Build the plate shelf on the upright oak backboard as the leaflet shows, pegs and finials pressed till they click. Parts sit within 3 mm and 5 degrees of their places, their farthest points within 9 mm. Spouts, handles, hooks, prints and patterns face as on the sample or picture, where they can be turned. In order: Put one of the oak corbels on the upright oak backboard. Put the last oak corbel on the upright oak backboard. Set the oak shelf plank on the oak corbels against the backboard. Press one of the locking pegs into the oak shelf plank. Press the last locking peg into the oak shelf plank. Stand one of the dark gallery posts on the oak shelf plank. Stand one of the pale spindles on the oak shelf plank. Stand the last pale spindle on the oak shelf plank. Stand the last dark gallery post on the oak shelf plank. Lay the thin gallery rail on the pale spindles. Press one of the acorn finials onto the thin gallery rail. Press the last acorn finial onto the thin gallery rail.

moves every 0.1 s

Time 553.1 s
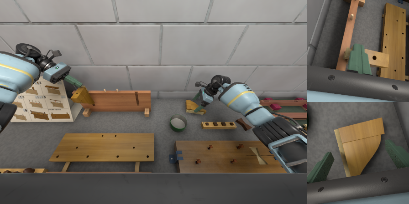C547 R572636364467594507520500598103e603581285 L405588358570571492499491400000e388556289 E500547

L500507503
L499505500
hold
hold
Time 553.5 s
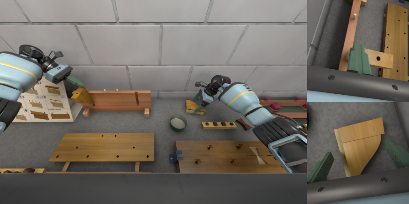C547 R572636365467594507520500598103e603581285 L405590359570571493499491400000e389556290 E500547

L499502501500494501500
L499502501501487501500
L499502501501484500500
L500501501501484500500
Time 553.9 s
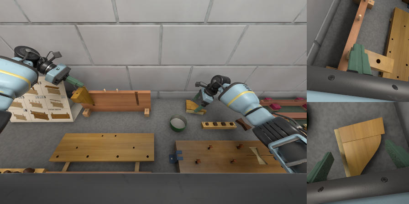C547 R572636365467594507520500598103e603581285 L405590360570571504513492401000e381561283 E500547

L500501501501484500500
L500500501501485500500
L500500500500490500500
hold
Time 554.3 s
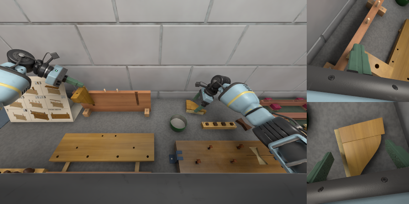C547 R572636364467594507520500598103e603581285 L405590360567571519533494406000e374565274 E500547

hold
hold
R500500500 L501505501
L501510501500500501500
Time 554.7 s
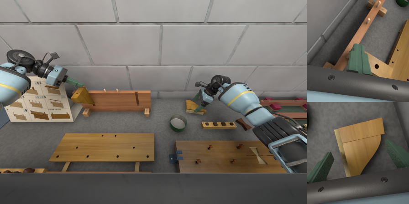C547 R572636365467594507520500598103e603581285 L405590360568571519533494406000e374565274 E500547

L501515501499500502500
L501519501498500503500
L502524502
L502528502497501503500
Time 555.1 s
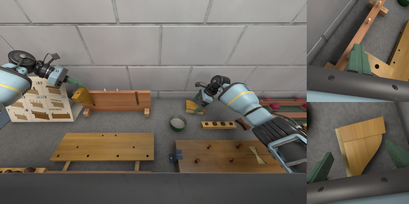C547 R572636365467594507520500598103e602582286 L405590361567571521533496406000e374565275 E500547

L502529502
hold
hold
L502522501497500503500
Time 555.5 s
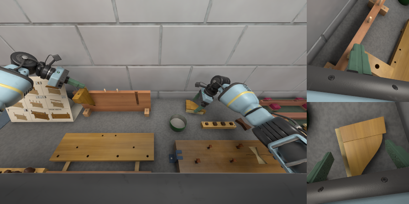C547 R571636365467594507520500598103e602582286 L405592361567572520533495406000e374566276 E500547

hold
hold
L501526501
L501530501
L501533501
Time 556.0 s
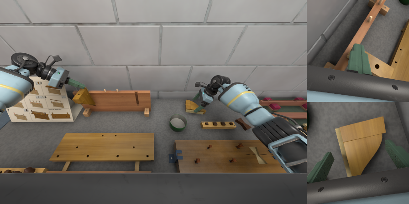C547 R571636365467594507520500598103e602582286 L405593361567572520533496406000e374566275 E500547

L501534501
L501534501
L501534501
L501534501
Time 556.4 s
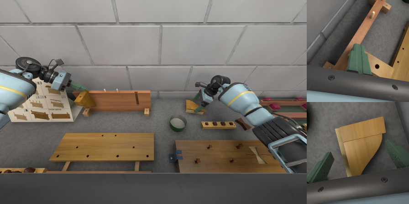C547 R571636365467594507520500598103e602582286 L405597361567572520533496406000e375568275 E500547

L501534501
L500533501
L500533501
hold
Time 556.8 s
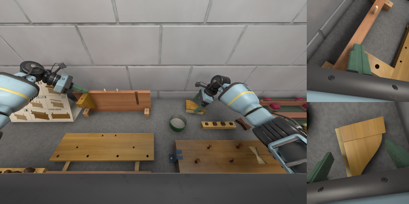C547 R571636365467594507520500598103e602582286 L405601361567571520533495406000e375569275 E500547

L500526501
hold
hold
L499513500
L498500499497500502500
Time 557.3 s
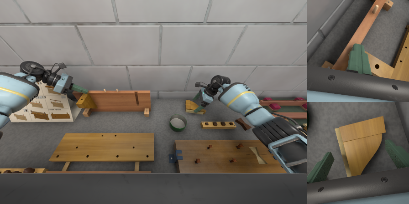C547 R571636364467594507520500598103e602581285 L405601361567572519533495406000e375569274 E500547

L497483496498500500500
L497467491500500499500
L501465477501499499500
L506475467499498500540
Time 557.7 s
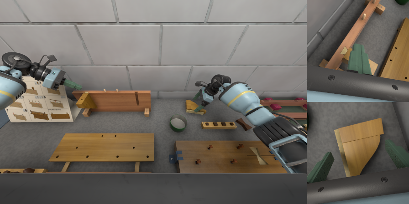C547 R572635365467594507520500598103e603581285 L405589354567571520534494406000e371566270 E500547

L513487472495495501540
L521494482491491502540
L527499491488488502540
L529499495487487503540
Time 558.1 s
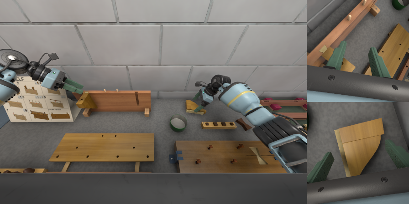C547 R572636365467594507520500598103e603581285 L414586347562576519547483413052e366564263 E500547

L530500497487486503540
L530500497487486503540
L529500497487486503536
L529500497487486503500
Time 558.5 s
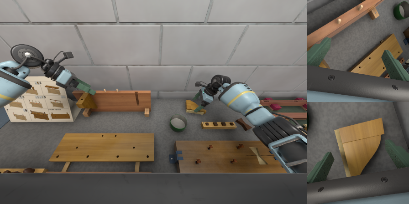C547 R572636365467594507520500598103e603581285 L427585345554582516565472429109e369563267 E500547

L529500497487486503500
L530499496487486504500
L530499496487486504500
L530499496487486503500
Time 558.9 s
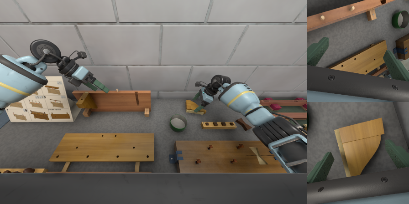C547 R572636365467594507520500598103e603581285 L439584343546588511579464450110e374562275 E500547

L529499496487485503500
L529499496487486503500
L529499496487486503500
L530499496487486504500
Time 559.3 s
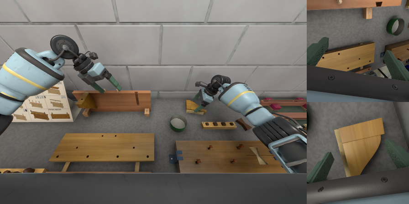C547 R572636365467594507520500598103e603581285 L451584342541591504588461472110e382561284 E500547

L530498496488486504500
L530498496488486503500
L530498496487485503500
L530499496487485503500
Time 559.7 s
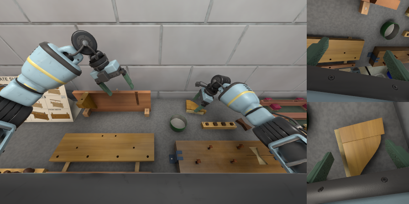C547 R572636364467594507520500598103e603581285 L465582340535593494594465503110e393559292 E500547

L530498496487486503500
L530498495487486503500
L530497495487486504500
L531497496488486504500
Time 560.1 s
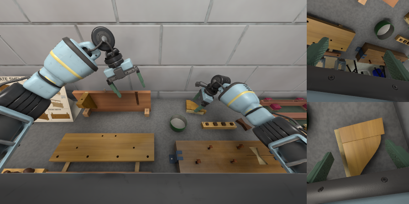C547 R572636364467594507520500598103e603581285 L478581338532593483592473528110e404557298 E500547

L531498496488486503500
L531497495488486503500
L530497495487486503500
L530497496487486503500
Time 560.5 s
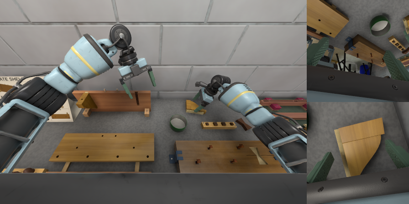C547 R572636364467594507520500598103e603581285 L491580335532591473585485551110e416555302 E500547

L531497496488486503500
L531497496488487503500
L526498496489488503500
L521498497491490502500
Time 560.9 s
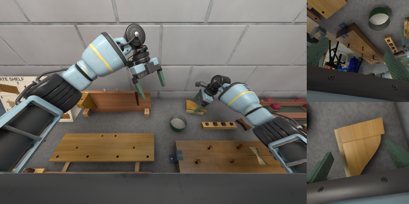C547 R572636364467594507520500598103e603581285 L503579334534587464574499568110e428553304 E500547

L512499498
L504500499499498500500
L500500500
hold
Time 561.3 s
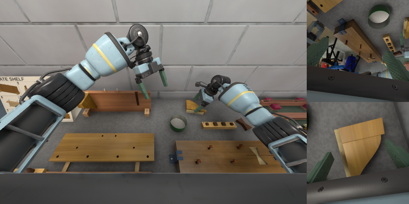C547 R572636364467594507520500598103e603581285 L505578333535586463571501570110e431553305 E500547

R500500500
R500497501 L499500503
R501494502 L498499505
R500495502
R500498501
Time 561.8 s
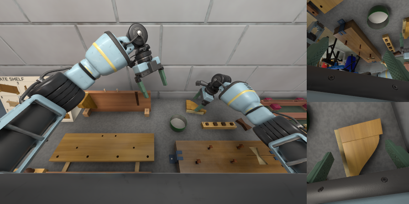C547 R572634365467594507520500598103e603581285 L505578335535586463571501570110e431552305 E500547

hold
hold
R498509501
R496517502
R495522502
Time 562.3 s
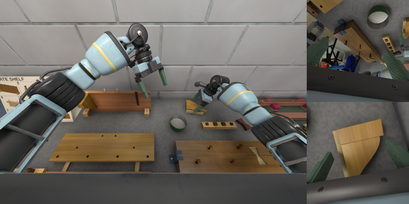C547 R571638366467594507520500598103e601582286 L505578335535586463571501570110e431552305 E500547

R497521502
R498517500
R499509500
R499503500
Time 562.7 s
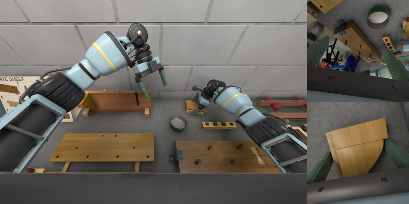C547 R570644366467594507520500598103e598583286 L505578335535586463571501570110e431552305 E500547

hold
R500501500499500499470
hold
R500500500500500500500
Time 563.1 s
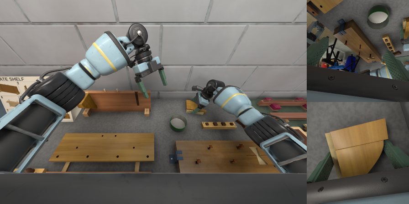C547 R570645366468594506520500598092e598583287 L505578335535586463571501570110e431552305 E500547

hold
L500500500
R500500500
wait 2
R500488500 L501502500
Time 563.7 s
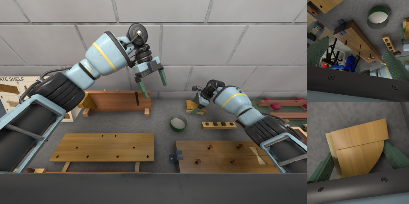C547 R570645366467594506520500598091e598583286 L505578335535586463571501570110e431552305 E500547

R500475500 L502504499
R498465498 L502506498
R494463494500502501500 L502507497
R483466486501506501500 L502507498
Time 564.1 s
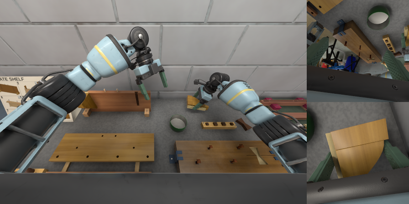C547 R568630364467594508522500597091e603580285 L506581334535586463571501570110e431554305 E500547

R474472477501509502500 L503506498
R467477471501510503500 L503506497
R465478470502511503500 L503506497
R463480469502512503500 L502506498
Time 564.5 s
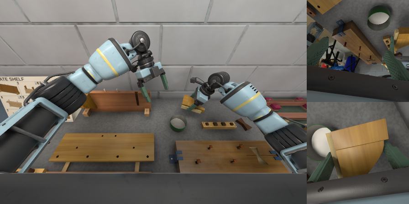C547 R555621354465593515535498594091e610582278 L507583333535586463571501570110e431555304 E500547

R463480469501512504500e504510489 L502506498
R463480469501512504500 L502505497
R463480469501512503500 L502505497
R463481469501512503500 L502506498
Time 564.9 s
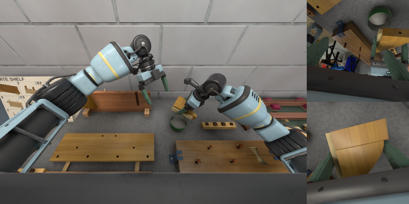C547 R539613340464590523552498586091e611586275 L508585332535586463571501570110e431557304 E500547

R463480469502511504500 L502506498
R463479469502511503500 L503506497
R464480469501512503500 L502506497
R469482473501511503500 L502505498
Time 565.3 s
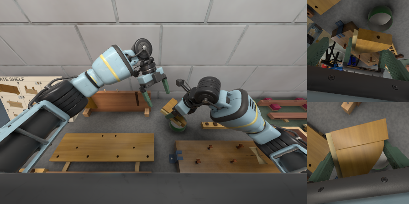C547 R522604325465588533567499574091e605589278 L509588331535586463571501570110e431558304 E500547

R476486479501508503500 L501504499
R486492489 L501502499
hold
R500500500500501500500
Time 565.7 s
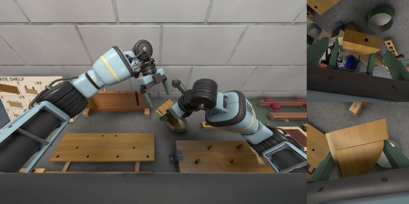C547 R517601322465587535571500571091e600590281 L509589331535586463571501570110e431559304 E500547

hold
R500500499500500500500 L500500500
L501502500
R500499500 L506509497501501499500
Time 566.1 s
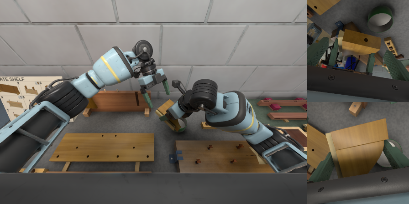C547 R517601321465587535571500570091e600590281 L510590331535586463572501570110e431559304 E500547

L511517495
L512521493501501499500
L511521492
L507516494
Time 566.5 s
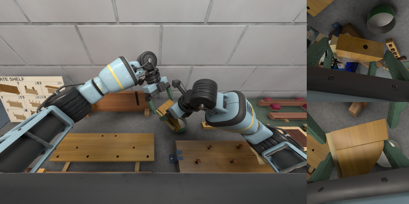C547 R517601321465587535571500570091e600590281 L514598327536586464573499569110e433564303 E500547

L503508497
hold
hold
L500500500500500500473
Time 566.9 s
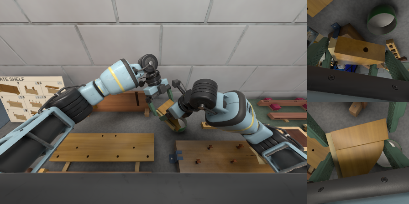C547 R517601321465587535571500570091e600590281 L515599327536586464572499569110e433565303 E500547

hold
hold
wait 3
R499500500500500500519
hold
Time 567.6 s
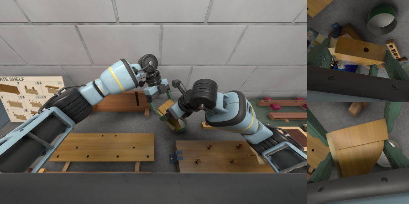C547 R517601322465587535571500570092e600590281 L515600327536586464573499569099e433565303 E500547

hold
hold
R504495496
R510485490
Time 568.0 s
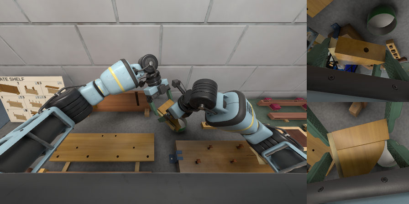C547 R517600321465587535571500570110e601590281 L515600327536586464572499569099e433565303 E500547

R517476487 L498498500502502499500
R524472487501502500500 L495497501505505498500
R531474495503506501500e529478493 L492495503508509496500
R538482508505511502500e536479485 L490494504510513495500
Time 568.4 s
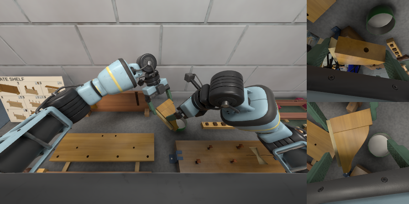C547 R527589317466586539574499567110e609583279 L513599328536588468577492563099e430565303 E500547

R542487518506515503500 L490492504511514495500
R544489521506516504500 L489492504512514495500
R545489520507516503500 L489492504512514495500
R545489520507516503500 L489493504511514495500
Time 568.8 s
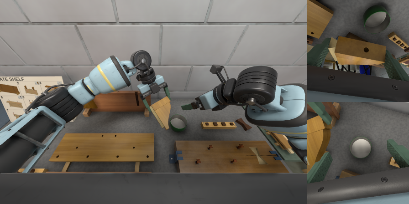C547 R545584325473580553587498549110e622579269 L508596329536590476587476543099e424563302 E500547

R545489520507516503500 L489493504511515495500
R545489520507516503500 L489493504512515495500
R545489520507516503500 L489493504512514495500
R545488520507516503500 L490493504512514494500
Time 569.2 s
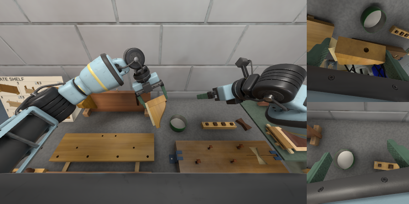C547 R562580332482574565596498529110e631575259 L504593331538591483591465521099e418563301 E500547

R541489518506514502500 L490493504512514494500
R535491515505512502500 L489492504512514495500
R525494511504509501500 L489492504511514495500
R511498504 L490493504511514495500
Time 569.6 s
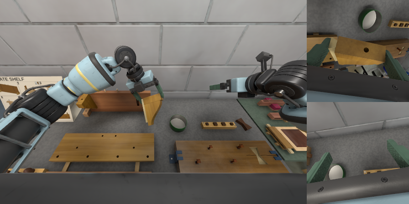C547 R580576340494568573600500509110e635572253 L499590333544590491589456491099e412563300 E500547

R502499501501501500500 L490493503512515495500
L489491504512515495500
L490491504512514495500
L490492503512514495500
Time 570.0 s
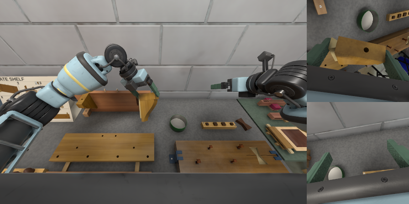C547 R580575340494567574600500508110e635572252 L495587335548587496582453467099e406564297 E500547

L490492503512514495500
L490492503512514495500
L490492503512514494500
L490492503512514494500
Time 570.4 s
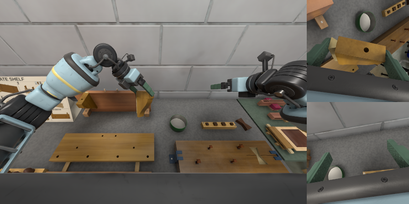C547 R580575340494567574600500508110e635572252 L491583336556583502567456440099e400565294 E500547

L490492503512515495500
L490492503512515495500
L490492503511514495500
L490492503511514495500
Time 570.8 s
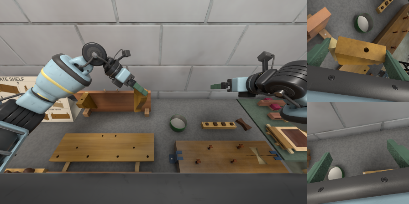C547 R580575340494567574600500508110e635572252 L486580337563578503548464420099e396567292 E500547

L490492503512514495500
L490491502513514495500
L490491502512514495500
L490492502512515495500
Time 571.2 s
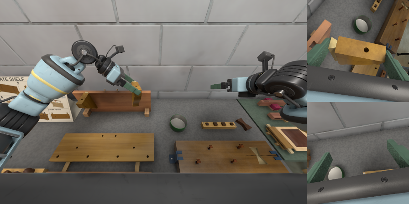C547 R580575340494567574600500508110e635572252 L482576339569572503527477407099e392568289 E500547

L490492502512515495500
L490492502512514495500
L490494505511513495500
L492497509509511496500
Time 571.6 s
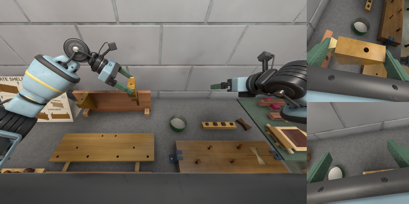C547 R580575340494567574600500508110e635572253 L478574340575566500506493400099e391570288 E500547

L495500515506507497500
L498505519503503499500
L500506516
L501503508
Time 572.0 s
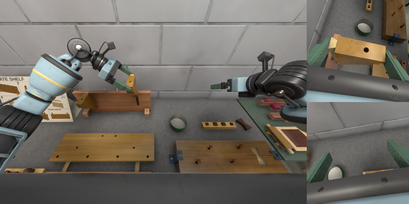C547 R580576340494567574600500508110e635572252 L476575347576564498499498400099e394570290 E500547

hold
hold
hold
L501502503501500500500
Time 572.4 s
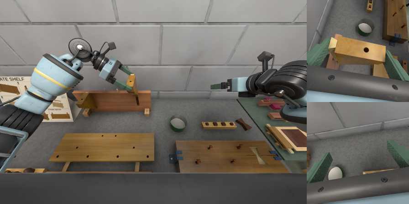C547 R580575340494567574600500508110e635572253 L477575347576565498499498400099e395570290 E500547

L502504507502500500500
L502505507
L501503505
L500502502
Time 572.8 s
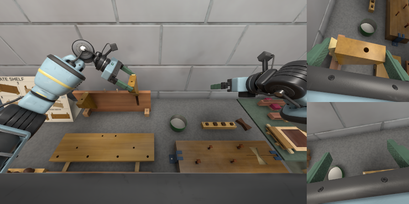C547 R580575340494567574600500508110e635572252 L477577350576565499499500400099e396570291 E500547

hold
hold
hold
L499500502
L499501502
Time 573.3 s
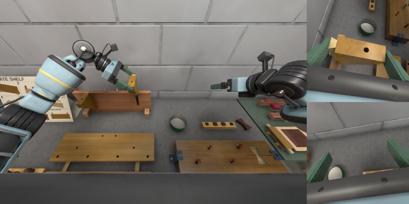C547 R580575340494567574600500508110e635572253 L477578350576565499499499400099e396570291 E500547

L500503502
L500506502
L500510502501500501500
L500514503500500502500
